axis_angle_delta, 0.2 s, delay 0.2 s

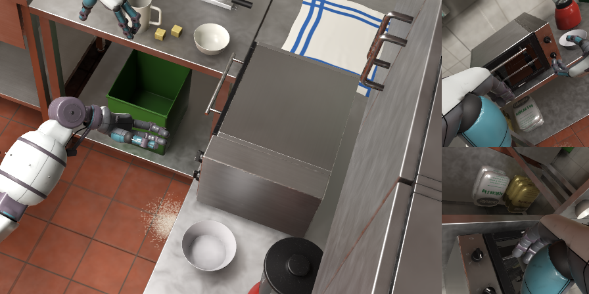R 833 38 1092, 100 0 0, 0 72 -69, 75, tips 21 10 153, 30 105 154, 6 105 155. L 591 259 1225, 0 0 -100, -100 0 0, 119, tips 21 14 152, 30 -130 154, 6 -130 154. Camera 1174 -899 2619, -10 54 -84, 94 33 11

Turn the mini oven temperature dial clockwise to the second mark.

done
